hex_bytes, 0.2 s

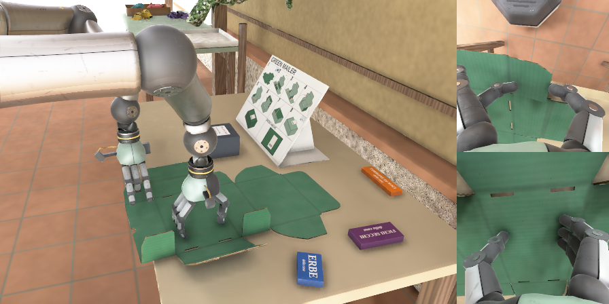R -61 611 773, -1 100 -1, -93 -1 -38, 86, tips 0 -52 145, 23 52 146, 0 52 146, -23 52 146. L -262 611 927, 4 99 -12, -38 12 92, 46, tips 0 34 129, 23 -102 129, 0 -30 130, -23 -102 129. Base. Camera 631, 1 47 88, 100 -1 0

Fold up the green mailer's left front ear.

8008008008008008005618008008008007F28088007F08018008008008097AF755800800800AA88007F27FF800800800800800800800800800800800800
